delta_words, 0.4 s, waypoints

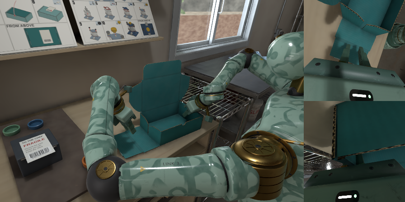R 193 493 797, -34 81 48, -83 -2 -56, 9. L -64 447 601, 35 90 26, 71 -7 -70, 26. Base. Camera 521, 2 47 88, 100 -5 0

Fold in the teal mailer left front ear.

R left 5 down 1 away 15 tipnear 1 ccw 3 tipleft 2 close 5 L left 19 up 2 near 25 tipnear 5 ccw 33 tipright 14 close 15 B500500500
